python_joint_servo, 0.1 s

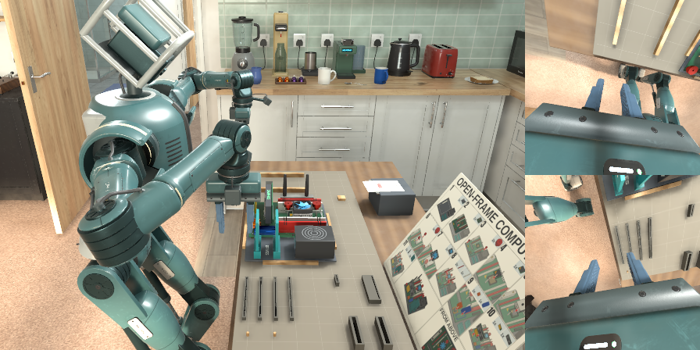R joints 101 77 -81 135 -74 101 -30, 302 -280 186, 1 1 -100, 100 0 1, 50. L joints 120 89 -105 137 -78 100 49, 284 327 163, 0 0 -100, 0 -100 0, 31. Torso joints 391. Base. Camera 376 -1080 683, -2 91 -42, 100 2 0
right.servo_j([1.761, 1.337, -1.413, 2.355, -1.297, 1.769, -0.522])
right.gripper.move(0.050)
left.servo_j([2.102, 1.546, -1.834, 2.389, -1.364, 1.741, 0.860])
left.gripper.move(0.031)
torso.move(0.391)
base.move(0.000, 0.000, 0.000)

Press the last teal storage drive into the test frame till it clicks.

finish()
